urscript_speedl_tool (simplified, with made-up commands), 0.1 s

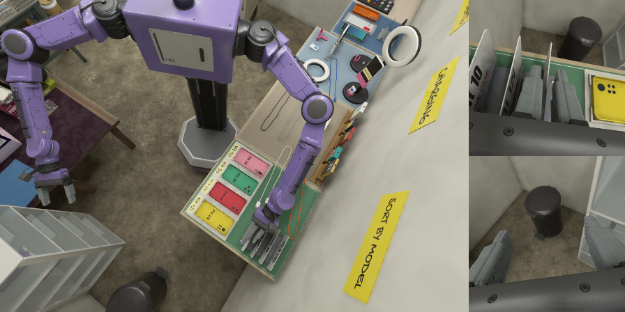R -641 866 100, 8 56 -83, -100 0 -10, 85. L 115 899 -36, -47 57 -67, -83 -3 56, 16. Base. Camera 978, 5 95 32, 100 -5 0

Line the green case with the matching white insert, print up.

right: speedl(in_tool([0.000, 0.000, 0.000, 0.00, 0.00, 0.00]), a=5)
right: rq_move(24)
left: speedl(in_tool([0.003, 0.001, -0.002, 0.00, 0.00, 0.00]), a=5)
left: rq_move(254)
set_base([0.000, 0.000, 0.00])
